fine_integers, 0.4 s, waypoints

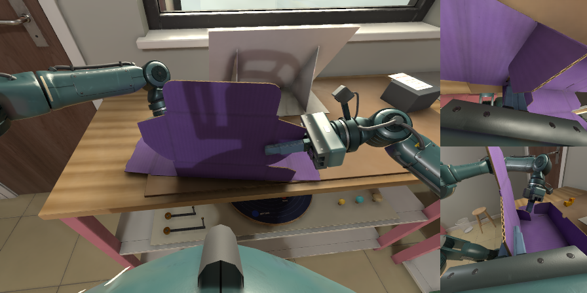R 392 -103 138, 1 97 -26, 100 -1 0, 2. L 452 100 39, -45 -27 -85, 13 -96 24, 0. Base. Head 0 46. Camera 109 1 430, 70 0 -72, 0 -100 0
39169,-10266,13784,-14053,-13949,-10830,250,45151,9977,3855,27866,1045,-6944,0,0,0,0,23,7984

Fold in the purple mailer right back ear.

39179,-10255,12901,-14064,-14035,-10708,47,42551,6811,3776,29652,414,-7536,35,10,-3,0,49,7956
